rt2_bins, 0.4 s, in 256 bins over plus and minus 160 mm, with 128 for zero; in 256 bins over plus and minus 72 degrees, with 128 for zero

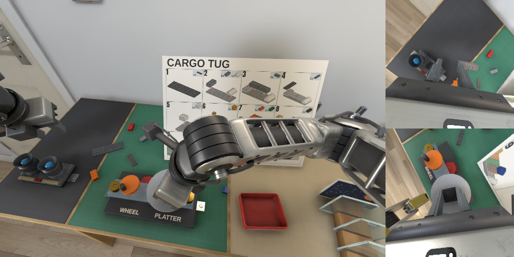R 285 31 900, 19 36 -92, 88 -47 0, 31. L 444 329 934, 40 11 -91, 26 -97 0, 37. Base. Camera 119 -8 1263, 67 -7 -74, -10 -100 0

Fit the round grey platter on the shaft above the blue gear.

0 128 128 128 128 128 107 207 128 128 128 128 128 128 169 128 128 128
